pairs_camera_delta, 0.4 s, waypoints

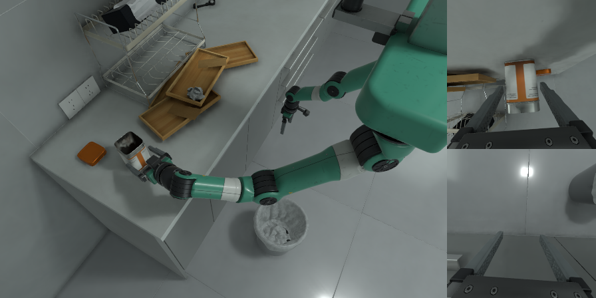R 335 -121 1553, 3 55 83, -55 70 -45, 80. L -269 28 946, -66 -28 70, -67 63 -39, 80. Base. Camera 1672, -3 -55 -83

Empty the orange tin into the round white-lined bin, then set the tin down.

R: position x=+0 y=+0 z=+0 | L: position x=-41 y=-25 z=+26 rotation rx=+0.1 ry=-0.2 rz=-0.4 | base forward=+0 left=+0 turn_left=+0.0
